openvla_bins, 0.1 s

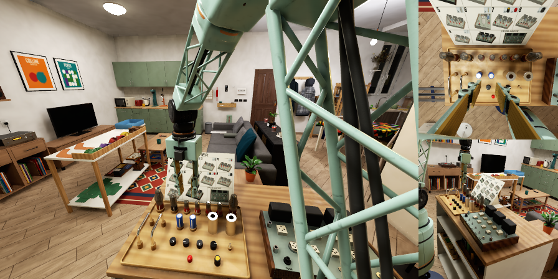R -95 216 642, 0 94 34, 97 8 -22, 46. Base. Head -17 20. Camera 1545, 0 -94 -34

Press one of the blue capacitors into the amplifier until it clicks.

131 144 135 128 129 128 67 128 128 128 128 128
